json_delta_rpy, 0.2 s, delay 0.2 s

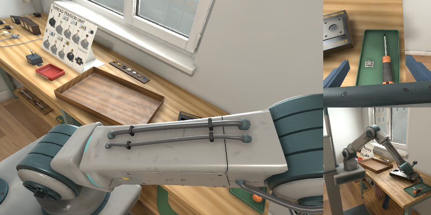R 493 -469 138, 70 12 -70, 15 -99 -2, 110. Base. Camera 3 -196 662, 66 29 -69, 55 -81 18

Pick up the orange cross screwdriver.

{"arm": {"position": {"x": -0.4, "y": -1.1, "z": -0.2}}}
